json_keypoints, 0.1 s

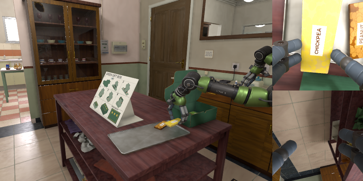R 436 -251 200, 35 17 -92, -6 98 16, 60, tips 0 -39 145, 12 38 147, -12 38 146. L 469 391 67, 0 0 -100, 100 8 0, 40, tips 0 27 145, 12 -30 146, -12 -30 146. Base. Camera -120 1032 431, 82 -53 -24, -54 -84 1
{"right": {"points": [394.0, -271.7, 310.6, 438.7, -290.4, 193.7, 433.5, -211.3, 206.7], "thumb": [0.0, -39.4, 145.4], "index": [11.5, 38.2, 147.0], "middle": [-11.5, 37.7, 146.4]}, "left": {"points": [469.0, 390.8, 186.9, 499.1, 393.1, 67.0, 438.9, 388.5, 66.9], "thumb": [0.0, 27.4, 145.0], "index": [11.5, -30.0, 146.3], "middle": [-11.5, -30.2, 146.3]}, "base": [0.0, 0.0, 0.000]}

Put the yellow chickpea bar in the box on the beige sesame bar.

{"right": {"points": [394.0, -271.8, 310.4, 438.7, -290.4, 193.5, 433.5, -211.5, 206.5], "thumb": [0.0, -39.2, 145.6], "index": [11.5, 38.0, 147.0], "middle": [-11.5, 37.9, 147.0]}, "left": {"points": [488.6, 370.1, 223.1, 510.7, 365.0, 103.0, 466.2, 375.3, 103.1], "thumb": [0.0, 19.6, 143.3], "index": [11.5, -23.1, 145.1], "middle": [-11.5, -23.4, 145.2]}}
